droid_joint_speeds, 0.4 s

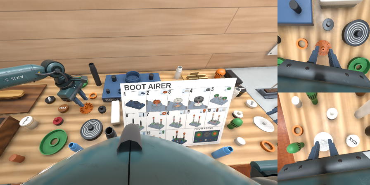R joints 92 81 -125 47 -50 81 -136, 318 -652 67, 0 35 -94, 100 3 1, 29. L joints 86 56 -104 95 -83 68 -66, 461 265 67, -5 -19 -98, -98 21 0, 32. Torso joints 386. Base. Head -3 49. Camera 107 -5 530, 65 -4 -76, -6 -100 0

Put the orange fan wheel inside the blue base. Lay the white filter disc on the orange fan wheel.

[-0.33, -0.09, -0.03, -0.08, 0.29, -0.20, -0.16, 0.74, -0.10, -0.07, -0.14, -0.15, -0.01, -0.21, -0.11, 0.71, -0.004, 0.000, 0.000, 0.000, 0.00, 0.00]
